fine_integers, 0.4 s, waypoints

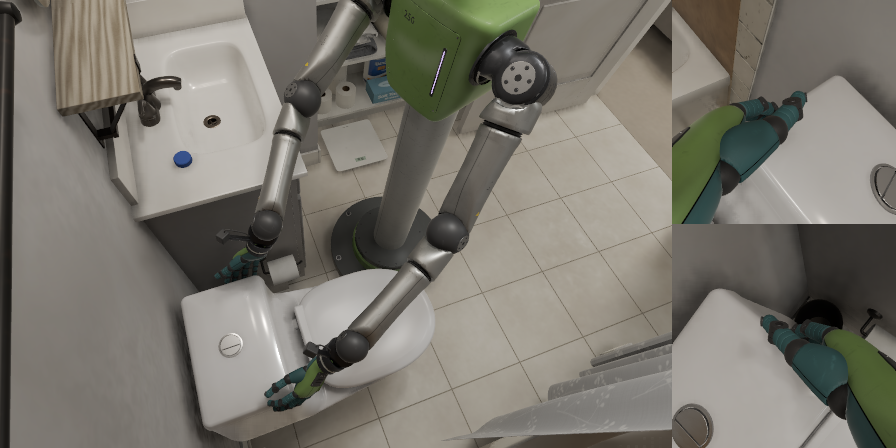R 710 77 317, 52 59 -62, 10 -76 -64, 22, tips 69 88 87, 30 121 115, 5 130 121, -19 123 115, -43 104 100. L 745 308 301, 38 -69 -61, -71 -64 29, 21, tips 69 -87 86, 30 -117 117, 5 -131 121, -20 -124 115, -43 -101 102. Camera 759 495 1364, -31 -36 -88, -79 61 3
70976,7734,31667,-23353,1257,-6976,2217,6883,8797,8676,3014,12073,11510,535,12955,12126,-1949,12288,11517,-4315,10415,9993,74468,30759,30097,22510,-8121,8754,2143,6863,-8732,8627,2982,-11659,11705,492,-13091,12057,-2037,-12411,11458,-4271,-10075,10158

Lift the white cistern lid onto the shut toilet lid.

71071,10228,32422,-22681,1135,-7024,864,6830,8787,8617,2984,11212,11910,607,11909,12641,-1880,11045,12162,-4246,9444,10385,74092,28758,29516,22175,-8083,8579,751,6869,-8733,8618,3045,-11543,11762,584,-11719,12636,-1839,-10963,12138,-4291,-9911,10204
